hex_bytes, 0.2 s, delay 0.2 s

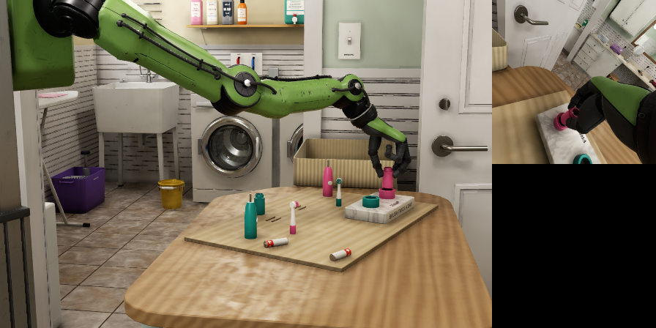R 333 335 1611, 2 100 1, 100 -3 6, 16, tips 15 30 124, 24 61 125, 6 62 125, -11 43 56. Base. Camera 1292, 0 19 98, 100 1 0

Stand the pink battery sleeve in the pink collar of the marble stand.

80180582B800800800FC5800800800800800800800800800800800800800800800
